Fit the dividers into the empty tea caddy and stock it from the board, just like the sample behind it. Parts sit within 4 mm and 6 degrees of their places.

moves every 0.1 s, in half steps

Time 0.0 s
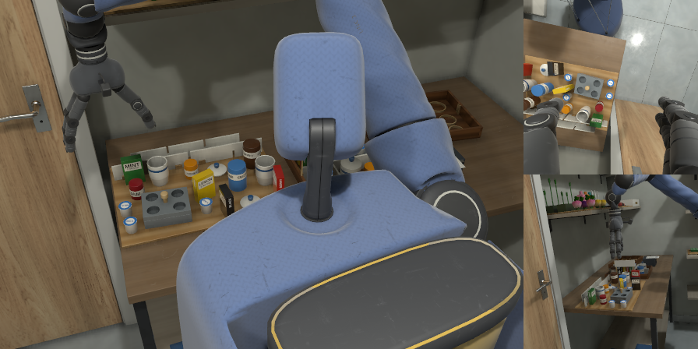C539 R416676507500600500409500458152t500408677i515590678m485590678e525570511

R499498496
B497498504
R499498498 B489493515
B479486530
B470478545
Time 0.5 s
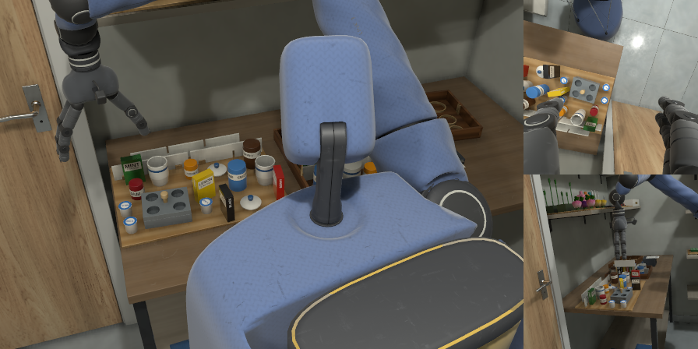C539 R413676497500600499412500453152t500408677i515590678m485590678e524570508

R504494492 B461472557
B455467566
B451464573
B449462576
B449462575
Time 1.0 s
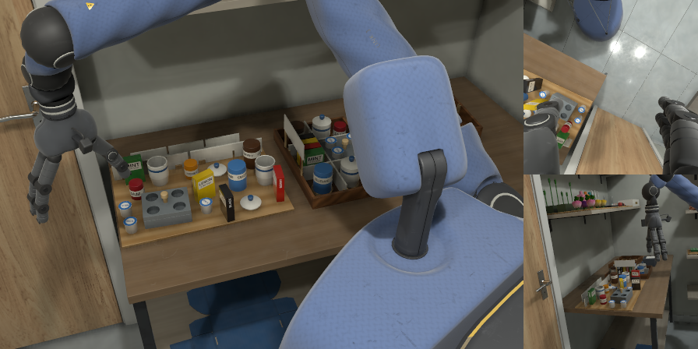C539 R414676452501600500426500433152t500408677i515590678m485590678e518570491

B453465570
B458469562
B465475551
B473482538
B484489523
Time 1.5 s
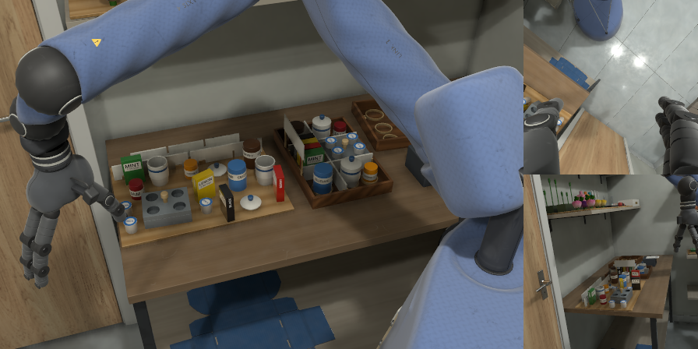C539 R422676420500600500440500420152t500408677i515590678m485590678e515570476

hold
hold
hold
hold
hold
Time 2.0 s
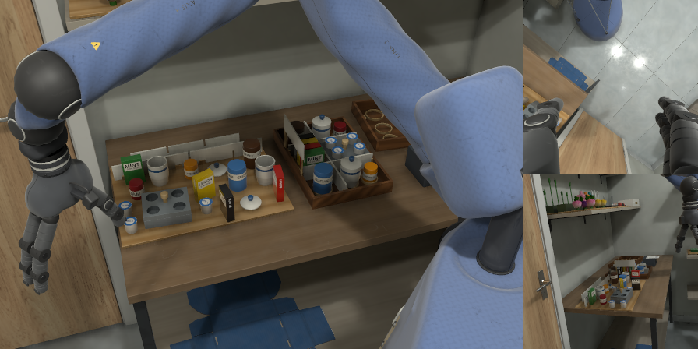C539 R422676419501600500441500420152t500408677i515590678m485590678e516570475

R502498496
hold
hold
Re494498502
hold
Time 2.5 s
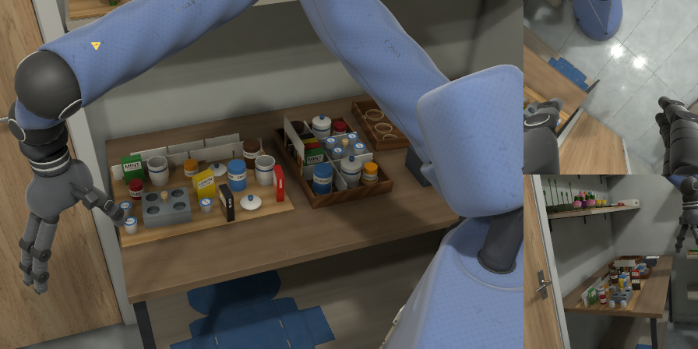C539 R421676419501600500441500420152t500408677i515590678m485590678e515570475

Re492496506
Re491496507
R500498497e489492506
Re489494506
Re489494506
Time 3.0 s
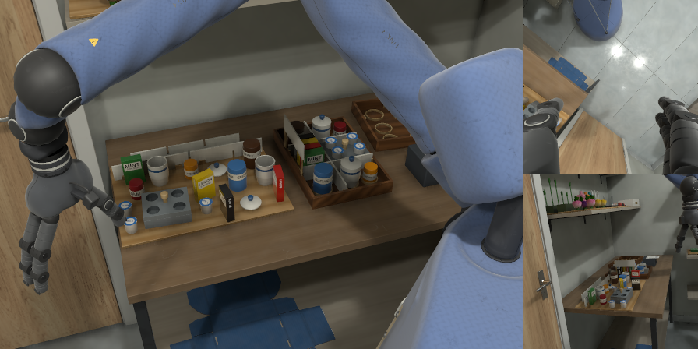C539 R421676419501600500441500420152t500408677i515590678m485590678e514567476

Re489492509
Re486490508
Re486490508
Re486490508
Re486488508
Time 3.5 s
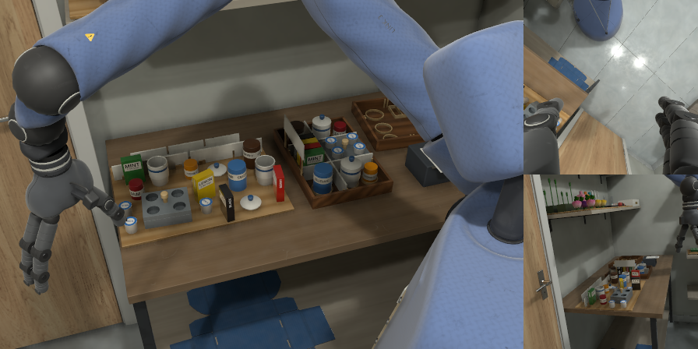C539 R422677419501600500441500420152t500408677i515590678m485590678e511564478

Re485486510
Re485486510
Re483486508
R500500497e483486508
Re483486508
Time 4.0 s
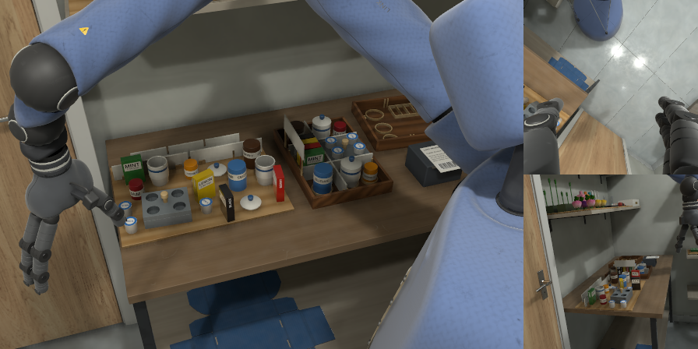C539 R422677419501600500441500420152t500408677i515590678m485590678e508559480

Re483486508
Re483486508
Re483486508
Re483486508
Re483486508
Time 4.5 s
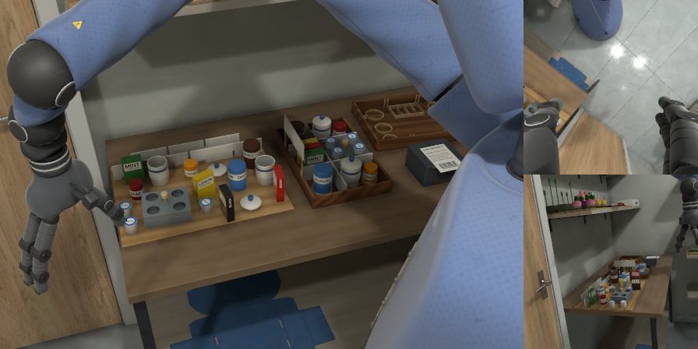C539 R422677419501600500441500420152t500408677i515590678m485590678e504554482

Re484486505
Re484486505
Re484486505
Re484486505
Re484486505
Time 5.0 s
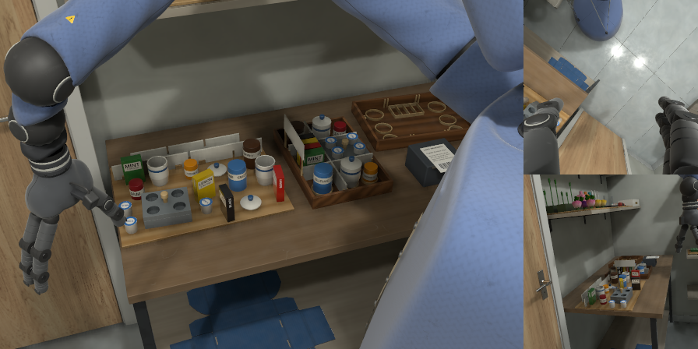C539 R422677419501600500441500420152t500408677i515590678m485590678e501549483

Re484486505
Re484486502
Re485488504
Re485488504
Re485486504
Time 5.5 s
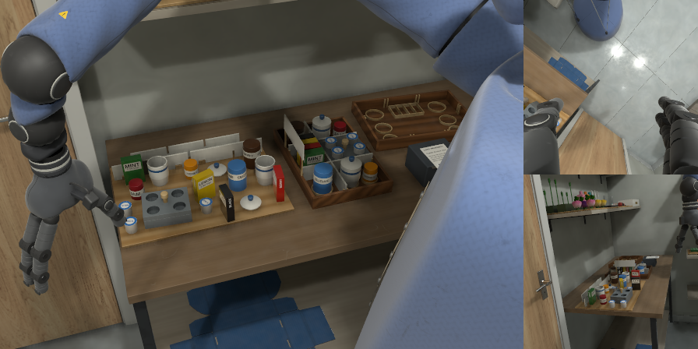C539 R422677419501600500441500420152t500408677i515590678m485590678e497545484

Re484488502
Re484488502
Re486488501
Re486488501
Re486488501
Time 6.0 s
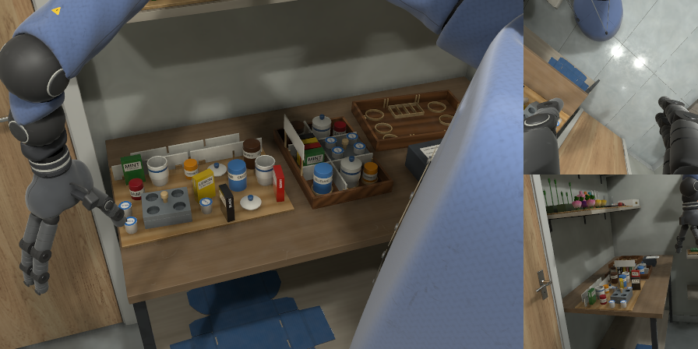C539 R422677419501600500441500420152t500408677i515590678m485590678e494540484

R500496497e486486501
Re487490500
Re490494500
Re490494500
Re490494500
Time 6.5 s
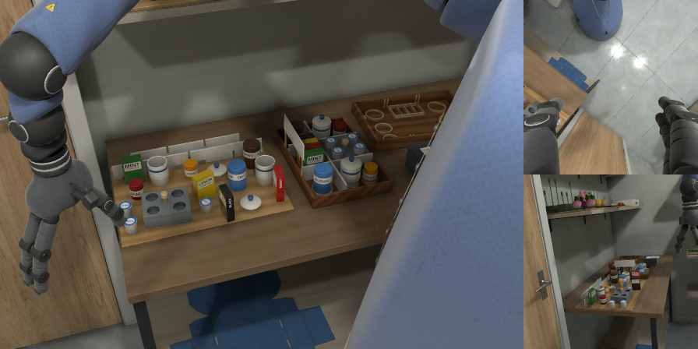C539 R422677419501600500441500420152t500408677i515590678m485590678e491537484

Re492496499
Re493498501
hold
Re494496499
hold
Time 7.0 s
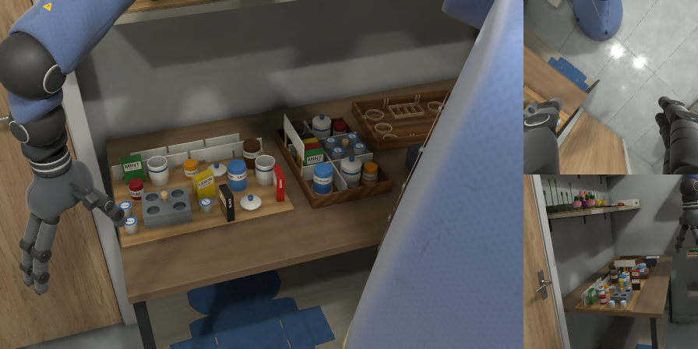C539 R422677419501600500441500419152t500408677i515590678m485590678e489535484

R500494497e494498499
hold
hold
hold
hold
hold
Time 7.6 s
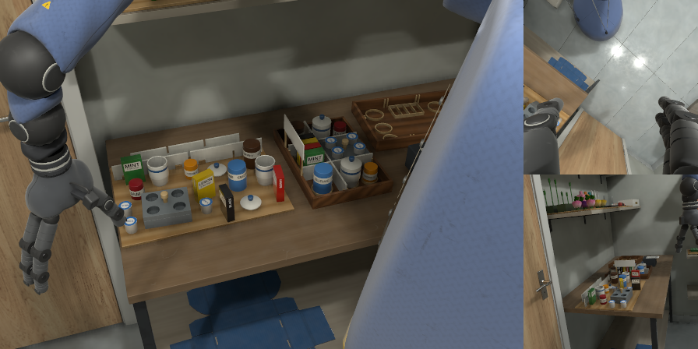C539 R422676419501600500441500419152t500408677i515590678m485590678e489534484

R497506512500506503500t500501500i500499500m500499500
R494514528498514507500t500510500i500490500m500490500
R492526547499524511500t500512500i500488500m500488500
R489534560498530514500t500511499i500489499m500489499e528536557
R489540570497532515500t500508499i500490499m500490499e534538562
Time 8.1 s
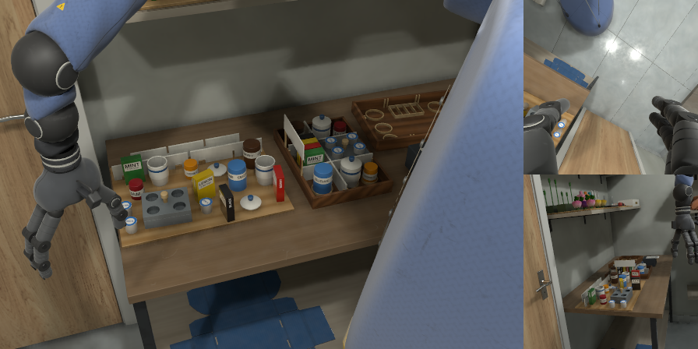C539 R419682428494600499429495430135t500420677i515578678m485578678e493539493

R488538571497532518500t500506500i500489500m500489500
R488540568497534518500t500506500i500488500m500488500
R486540570497534518500t500506500i500488500m500488500
R486540570497534518500t500507500i500488500m500488500
R486540570497534518500t500508500i500488500m500488500e536550548
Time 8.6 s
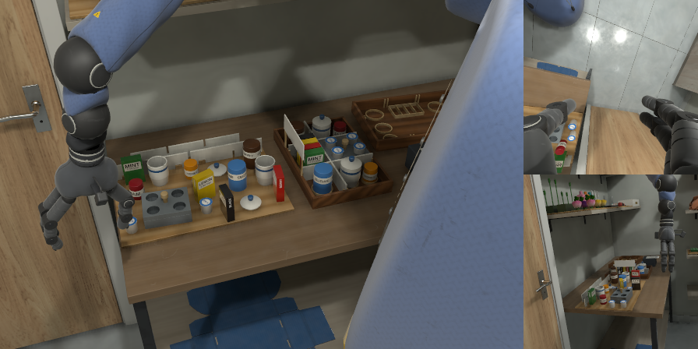C539 R415693447479598500413481454107t500431677i515560678m485560678e503551508

R486540570498534517500t500509500i500488500m500488500e534548542
R486540570498534517500t500509500i500488500m500488500e535550541
R488542568497534518500t500509500i500488500m500488500e537550540
R485540571497534518500t500509500i500488500m500488500
R486540570497532518500t500509500i500488500m500488500
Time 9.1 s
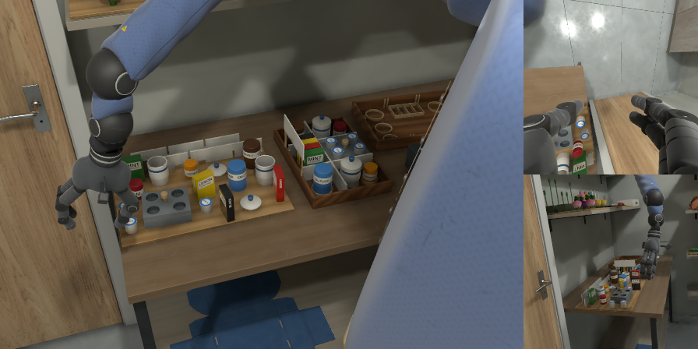C539 R411704466466594505407467484075t500444677i515542678m485542678e512563518

R486540570498532517500t500511500i500488500m500488500
R486540570498534517500t500512500i500488500m500488500
R485540568497534518500t500512500i500488500m500488500e529554523
R487540567497534518500t500512500i500490500m500490500e526550520
R487538561498532517500t500512500i500495500m500495500
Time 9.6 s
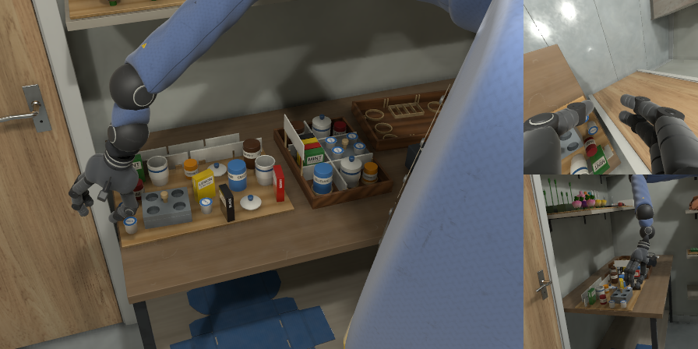C539 R407715485456588514412454513039t500462677i515524678m485524678e520576525

R488530553500526516500t500513500i500497500m500497500
R491524540499520511500t500512500
R495510522501512507500t500505498i500494498m500494498
Rt500503500i500499500m500499500
Rt500506498i500496499m500496499
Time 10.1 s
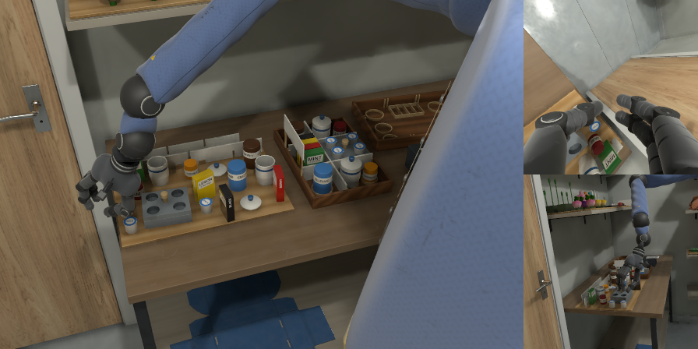C539 R405721495451585521419447526020t500476676i515519677m485519677e523583527

Rt500513496i500492497m500492497
Rt500501500i500499500m500499500
Rt500496502i500505501m500505501
R501496494
R499494493i500504501m500504501
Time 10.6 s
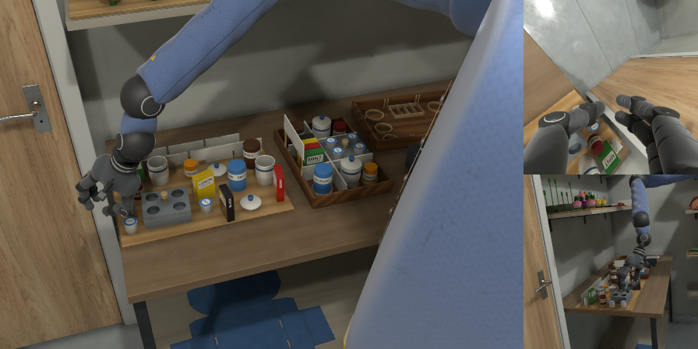C539 R405721495451585521419447526016t500480676i515518677m485518677e523583527

hold
hold
hold
hold
R502498496e516530508
Re531556514
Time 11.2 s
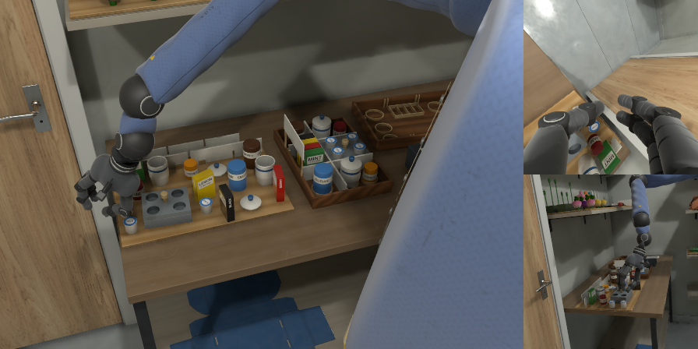C539 R404720494451585521419447526020t500478676i515521678m485521678e524585527

Re537568514
Re537572511
Re535568508
Re535570505
Re535570503
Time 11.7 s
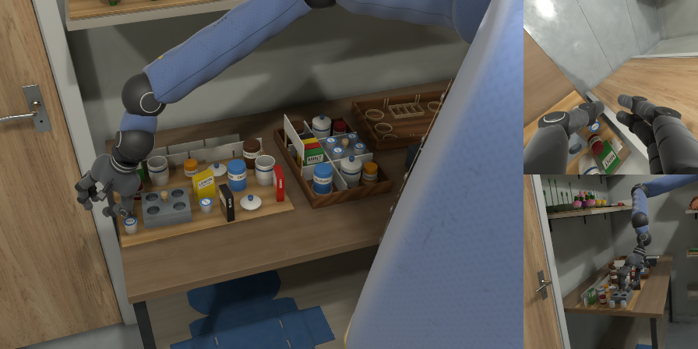C539 R405720494451585520419447526020t500478676i515521678m485521678e533602530

Re536572500
Re532570495
Re529570492
Re528566490
R500498497e528568488
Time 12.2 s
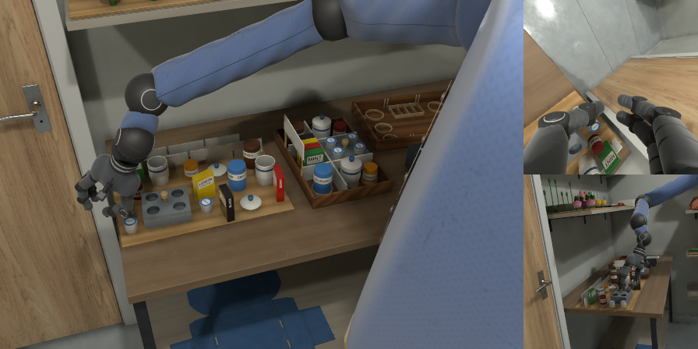C539 R405720494451585520419447526020t500478676i515521678m485521678e541619529

Re528570483
Re525568480
Re524566479
R500498497e524566476
Re522566473
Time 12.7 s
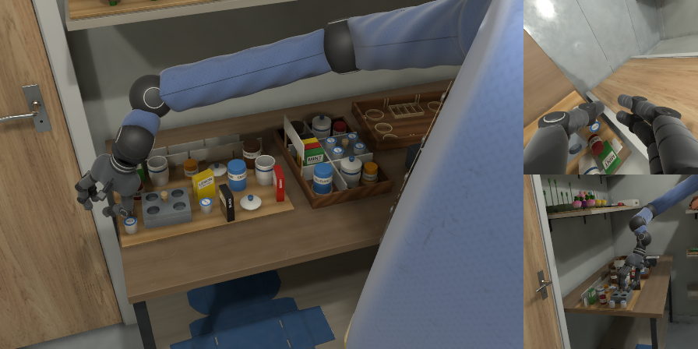C539 R404720494451585520419447526020t500478676i515521678m485521678e547636524

Re519564469
Re518566465
Re517564464
Re516562462
Re514560460
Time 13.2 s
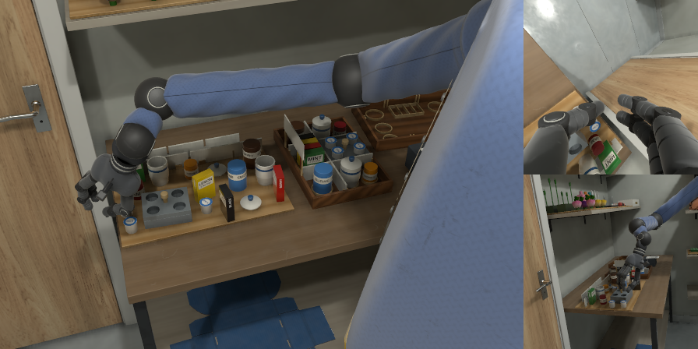C539 R404720494451585520419447526020t500478676i515521678m485521678e552653515

R502498496e512558457
Re511556456
Re510556451
Re509554450
R500500497e507552448
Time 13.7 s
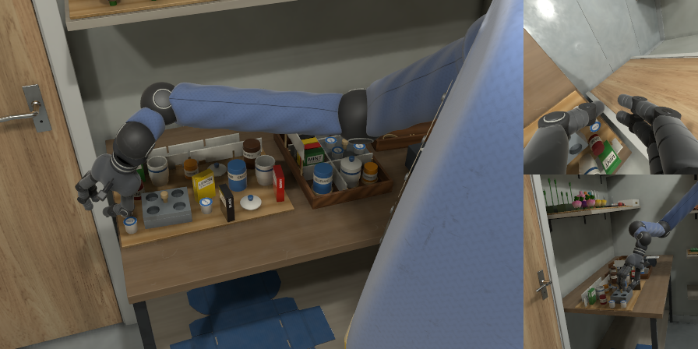C539 R405720494451585520419447526020t500478676i515521678m485521678e555668503

Re505548448
Re503546446
Re503554433
R500496497500500500500e503572408
R502496496e504586387
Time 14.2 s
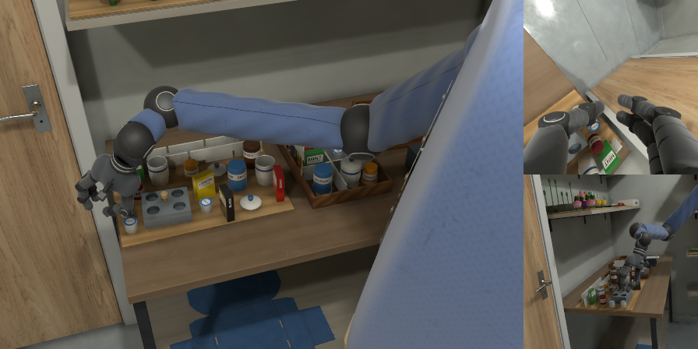C539 R404720494451585521419447526020t500478676i515521678m485521678e556676494

hold
R502496499
hold
hold
hold
